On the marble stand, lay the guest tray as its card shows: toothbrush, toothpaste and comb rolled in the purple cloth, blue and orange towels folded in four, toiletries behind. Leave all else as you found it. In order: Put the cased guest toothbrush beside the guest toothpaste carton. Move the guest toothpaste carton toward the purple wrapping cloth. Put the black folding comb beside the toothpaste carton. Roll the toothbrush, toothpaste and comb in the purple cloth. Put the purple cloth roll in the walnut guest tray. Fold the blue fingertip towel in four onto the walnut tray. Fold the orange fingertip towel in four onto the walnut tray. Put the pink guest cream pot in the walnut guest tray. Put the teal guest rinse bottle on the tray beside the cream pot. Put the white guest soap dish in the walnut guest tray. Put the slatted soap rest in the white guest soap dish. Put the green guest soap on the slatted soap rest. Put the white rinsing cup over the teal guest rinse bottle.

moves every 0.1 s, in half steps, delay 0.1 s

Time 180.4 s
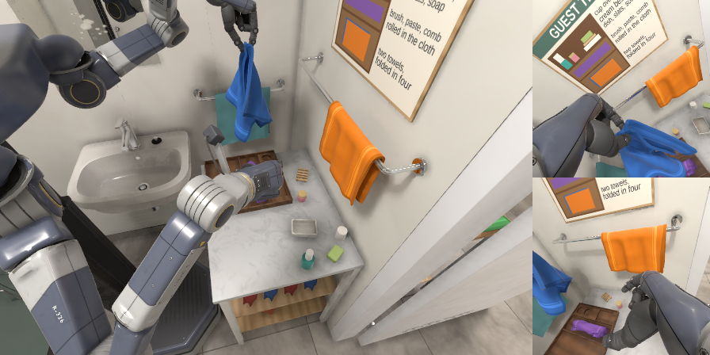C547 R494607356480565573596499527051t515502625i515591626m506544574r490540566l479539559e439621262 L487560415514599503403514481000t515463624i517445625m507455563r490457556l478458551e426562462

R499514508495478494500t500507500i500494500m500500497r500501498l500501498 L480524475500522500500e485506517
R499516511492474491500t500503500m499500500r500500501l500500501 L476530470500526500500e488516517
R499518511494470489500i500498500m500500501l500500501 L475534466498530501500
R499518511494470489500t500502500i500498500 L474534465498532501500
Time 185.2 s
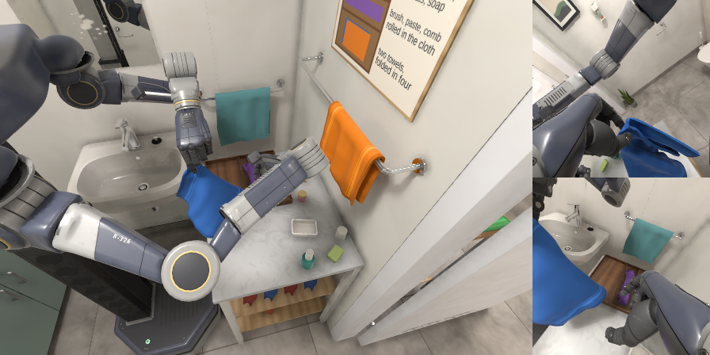C547 R494636369467594492477501597040t515509625i515584626m506544574r490540566l479539559e467605296 L454611363504599486477514596000t519463624i516445625m507455563r490457556l478458551e429611453

hold
hold
hold
hold
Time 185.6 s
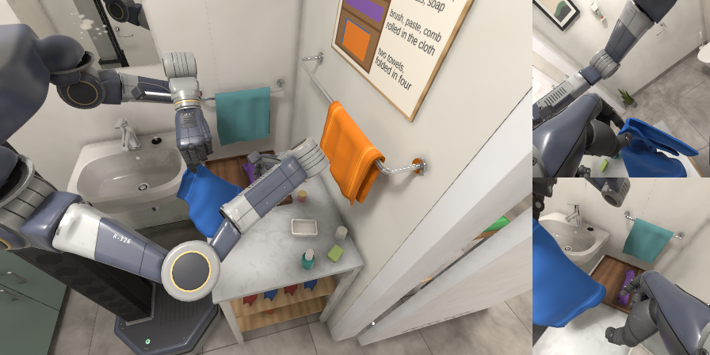C547 R494636369467594492477501597040t515509625i515584626m506544574r490540566l479539559e467605296 L454611363504599486477514596000t519463624i516445625m507455563r490457556l478458551e429611453

hold
hold
hold
hold
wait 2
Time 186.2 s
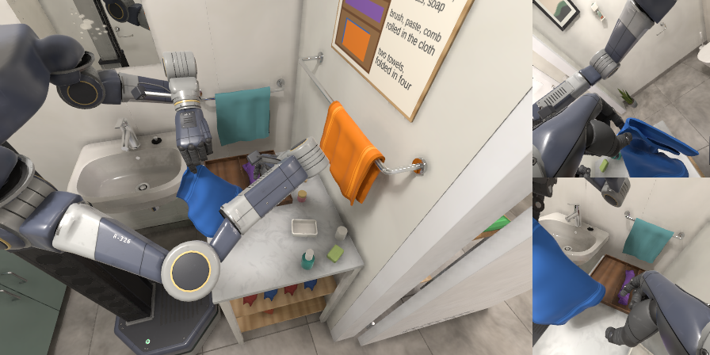C547 R494636369467594492477501597040t515509625i515584626m506544574r490540566l479539559e467605296 L454611363504599486477514596000t519463624i516445625m507455563r490457556l478458551e429611453

hold
hold
hold
hold
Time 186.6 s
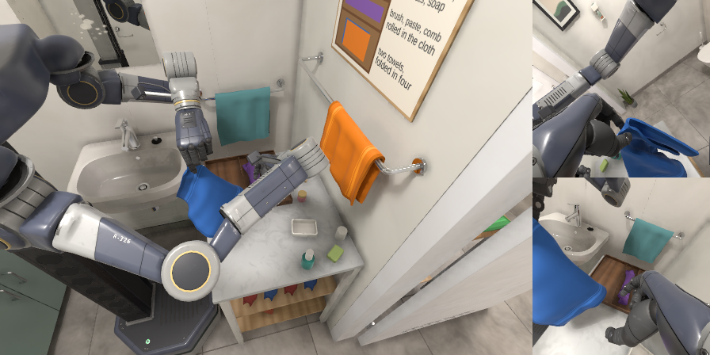C547 R494636369467594492477501597040t515509625i515584626m506544574r490540566l479539559e467605296 L454611363504599486477514596000t519463624i516445625m507455563r490457556l478458551e429611453

hold
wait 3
R497498503500498500500t500495500i500505500 L497498503500506500500
L497498505500514500500
R497498503500498500500 L496498508500522500500e500496503
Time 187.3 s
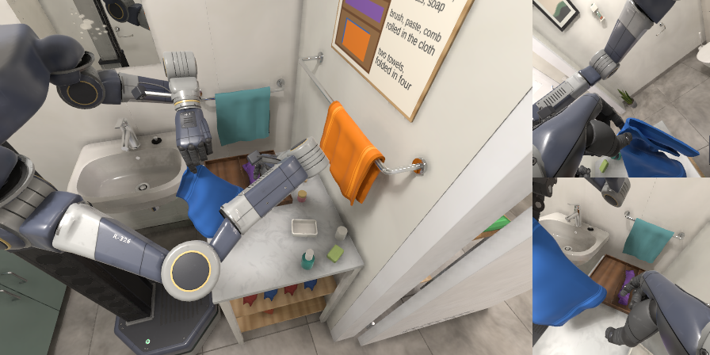C547 R494636369467594491477501597043t515507625i515587626m506544574r490540566l479539559e467605296 L454611363503599486480514597000t519463624i516445625m507455563r490457556l478458551e429611453

R497500505500498500500 L496498511500528500500
R495500507498496501500 L496500514500530500500
R495500507498496501500 L494500515500532500500
R496500508497496500500 L494498515500534500500
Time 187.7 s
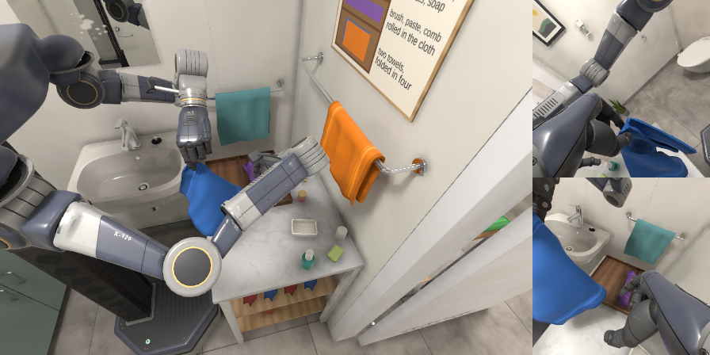C547 R493636370466594490474501597047t515505625i515589626m506544574r490540566l479539559e467604298 L453611365500599486501514599000t519463624i516445625m507455563r490457556l478458551e429611452

R496500508497494500500 L494498512500532500500
R495500509497494500500 L496498511500528500500
R495500509497494500500 L496500511500528500500
R493500508496492498500 L496500511500526500500
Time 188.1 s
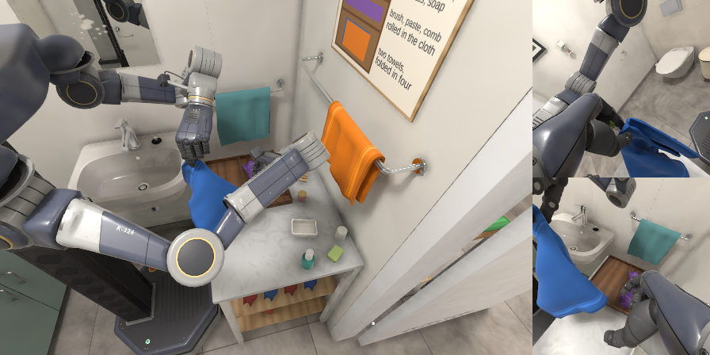C547 R493637372466593487471503596047t515505625i515589626m506544574r490540566l479539559e468603301 L453611368497599486524515596000t519463624i516445625m507455563r490457556l478458551e431611450

R495500509496492498500 L495498509503524500500
R495502509496492498500 L495498509503522500500
R495502509494492499500 L496498508500518500500
R495502509494492499500 L497498505500516500500
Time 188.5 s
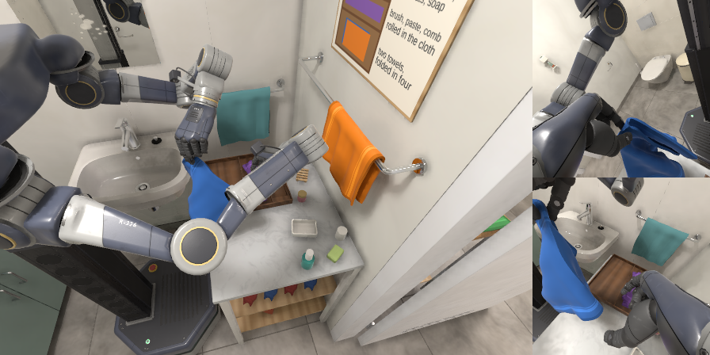C547 R492637374468593482465506593047t515505625i515589626m506544574r490540566l479539559e469601306 L452611371494599487540514590000t519463624i516445625m507455563r490457556l478458551e433610448

R495502509496490498500 L497500505500514500500e506490498
R495502509495490497500 L497500505500512500500
R493502511493490498500 L497498505500510500500e504484505
R493502511494490499500 L497498503500508500500e503480507
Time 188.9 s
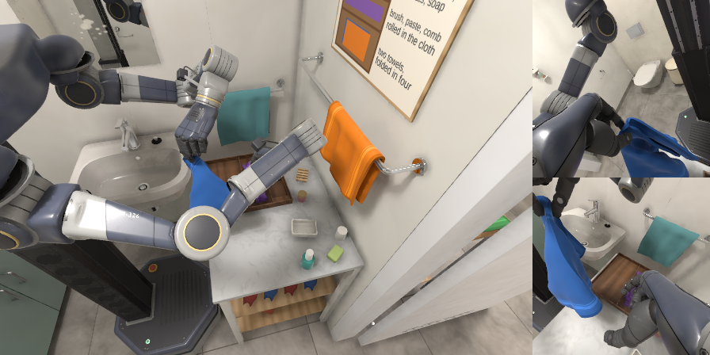C547 R492638376471593476458511590047t515505625i515589626m506544574r490540566l479539559e470599311 L452611372493599487549514586000t519463624i516445625m507455563r490457556l478458551e434607448

R493504511494490499500 L497500503500504500500e500484510
R490506510495490497500 Le501490504
R483508508495490494500
R474512506494488489500
